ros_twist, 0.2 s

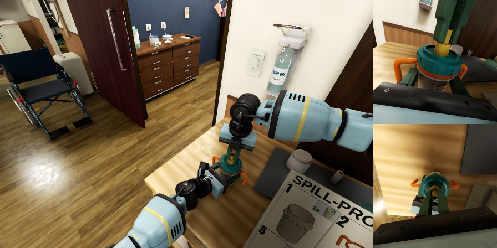R 532 -235 141, 0 1 -100, -55 -84 -1, 13. L 534 -238 62, 45 -88 -11, -89 -46 1, 65. Base. Camera 154 -12 622, 77 -11 -63, -14 -99 0

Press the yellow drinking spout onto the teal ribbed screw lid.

right_twist: {linear: {x: 0.001, y: 0.001, z: -0.023}, angular: {x: 0.00, y: 0.00, z: 0.00}}
right_gripper: {position: 0.008}
left_twist: {linear: {x: 0.000, y: 0.000, z: 0.000}, angular: {x: 0.00, y: 0.00, z: 0.00}}
left_gripper: {position: 0.055}
cmd_vel: {linear: {x: 0.000, y: 0.000}, angular: {z: 0.00}}
